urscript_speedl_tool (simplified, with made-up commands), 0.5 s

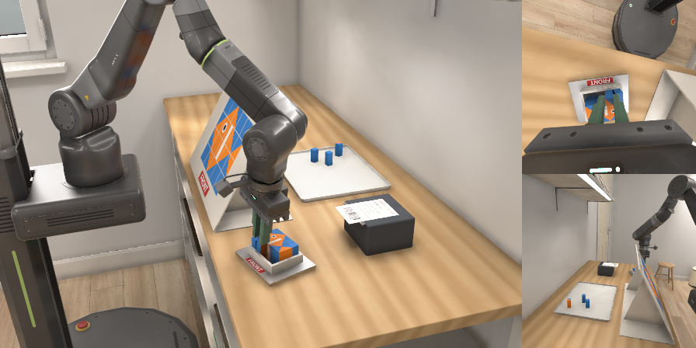R -20 576 922, -9 98 18, -51 -20 83, 15. Base. Camera 650, -1 43 90, 100 3 0

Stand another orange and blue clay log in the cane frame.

speedl(in_tool([0.000, 0.000, 0.022, 0.00, 0.00, 0.00]), a=5)
rq_move(226)
set_base([0.000, 0.000, 0.000])
